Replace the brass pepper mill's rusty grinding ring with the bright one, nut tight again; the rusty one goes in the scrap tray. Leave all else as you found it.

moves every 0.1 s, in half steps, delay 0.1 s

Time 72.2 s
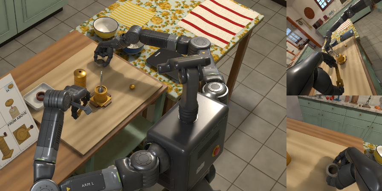C546 R486884669471588463421500561024t515520625i515575626m506543574r490540566l479539560e591836647 L473832549507598519465521409068t515494624i524407626m506415625r490457556l478458551e452828451

Rt500509498i501486497m500500497r500500497l500500497
Rt501514497i501485497l501500497
Ri501487497m500500497r500500497
R498500498t501516497i502486497m500500497r500500497l501501498
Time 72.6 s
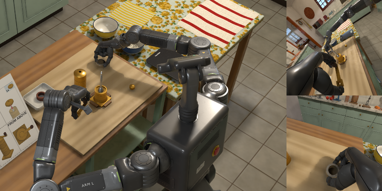C546 R486884669471588463421500561024t515519624i515572625m506543571r490540563l479539557e591836647 L473832549507598519465521409068t515494624i524407626m506415625r490457556l478458551e452828451

R498492498t501515497m500500497l501500498
R498478498m500500497r500500497l500500498
R498452494m500500497r500500497l500500498 Lt502484500m502503499
R497422488
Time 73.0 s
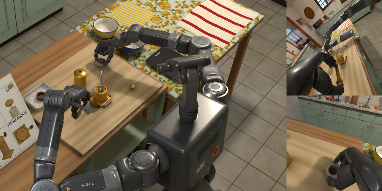C546 R486882669471588463421500561023t515519624i515572625m506544568r491540560l479540555e591835647 L473832549507598519465521409068t515494624i524407626m506415625r490457556l478458551e452828451

R497398482m500500497r499501498l500501498e518452505
R497384480
R499378474
R498382464m500501498r500501499l500501498
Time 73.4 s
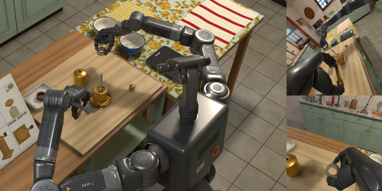C546 R486859665471588463421500561023t515519624i515572625m506544564r490541558l479541553e593826648 L473832549507598519465521409068t516494625i524407626m506415625r490457556l478458551e452828450

R500392446 Lt500484499
R501402428e522452497
R502424410r500501499e524460497
R504442394e522468497
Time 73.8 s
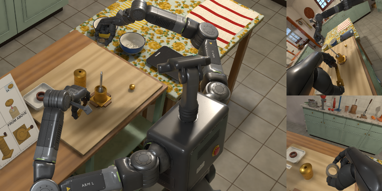C546 R487837653471588463421500562024t515519624i515572625m506545563r490541557l478541551e593817647 L473832549507598519465521409068t516494625i524407626m506415625r490457556l478458551e452828450

R503466384
R503482380
R503498378498500500500
R505510384
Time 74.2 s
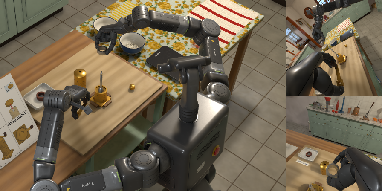C546 R489830628471588463421500562024t515519624i515572625m506545563r490542556l478542551e594811646 L473832549507598519465521409068t516494625i524407626m506415625r490457556l478458551e452828450

R504536410
R500570452e514518503
R497596484
R496602500
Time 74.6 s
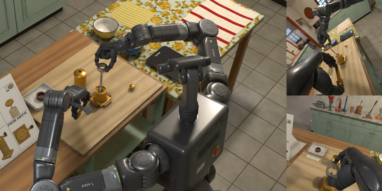C546 R490840613471588463421500562024t515519624i515572625m506545563r490542556l478542551e592812646 L473832549507598519465521409068t516494625i524407626m506415625r490457556l478458551e452828451

R496596500
R498588500 Lt499485499
R498570498
R498554500e520518501
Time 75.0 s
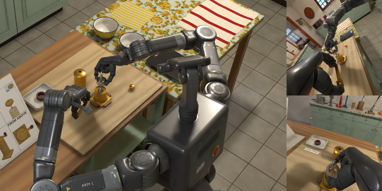C546 R490860613471588463421500562024t515519624i515572625m506545563r490542556l478542551e593821647 L473832549507598519465521409068t515494624i524407626m506415625r490457556l478458551e452828451

R498536500
hold
hold
R496500500
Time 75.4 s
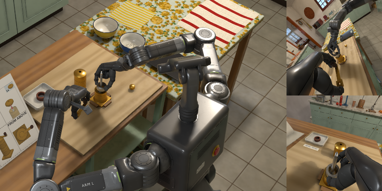C546 R490866613471588463421500562024t515519624i515572625m506545563r490542556l478542551e594824648 L473832549507598519465521409068t515494624i524407626m506415625r490457556l478458551e452828451

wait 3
R496504500
R494506498
R494510498t502515497i501486497r500501499 Lt502484499
R496510498
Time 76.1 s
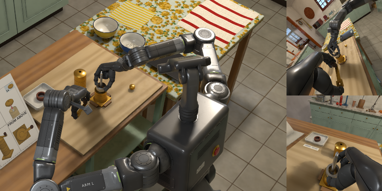C546 R489866612471588463421500562024t515519624i515572625m506545563r490542556l478542551e593824648 L473832549507598519465521409068t515494624i524407626m506415625r490457556l478458551e452828451

R498512500
R498512500
R498514500
hold
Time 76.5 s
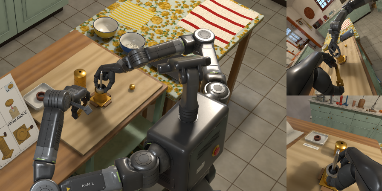C546 R489868612471588463421500562024t516520624i515572625m506545563r490543556l478542551e593825648 L473832549507598519465521409068t516494624i524407626m506415625r490457556l478458551e452828451

hold
R496500500
hold
hold
hold
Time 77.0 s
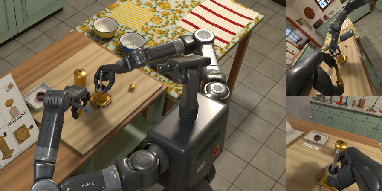C546 R489869612471588463421500562024t516520624i515572625m506545563r490543556l478542551e593826648 L473832549507598519465521409068t516494624i524407626m506415625r490457556l478458551e452828451

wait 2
Rt500507499i501493499
Rt500499500i500499500
Ri500501500
R498500498t500499500i500502500
Rt500499500i500502500
R498496500t500497500i500502500
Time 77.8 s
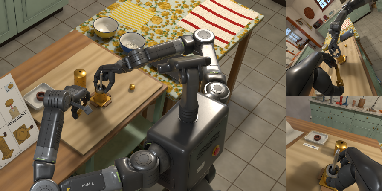C546 R489869612471588463421500562027t516518624i515574625m506545563r490543556l478542551e593826648 L473832549507598519465521409068t516494624i524407626m506415625r490457556l478458551e452828451

R496480500t500492500i500509500m500499504r500499504l500499503
R496456500t500487500i501514500m500498507
R496420500t500483500i501517500m500499509r500498507l501498506
R496392500i500513500r500499504l500499504 Lt500484500m503503500
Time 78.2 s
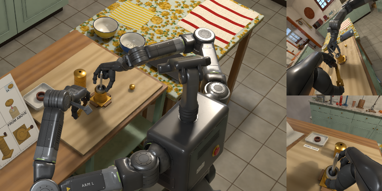C546 R489864612471588463421500562037t516511624i515583626m506543566r490542558l478541553e593824648 L473832549507598519465521409068t516494624i524407626m506415625r490457556l478458551e452828451

R490378504m500501504l500500502e506444496
R480386511504498496500m500501503r500500502l500500502e492440492
R445420536519490487500m500500502
R410466558533480477500r500500502
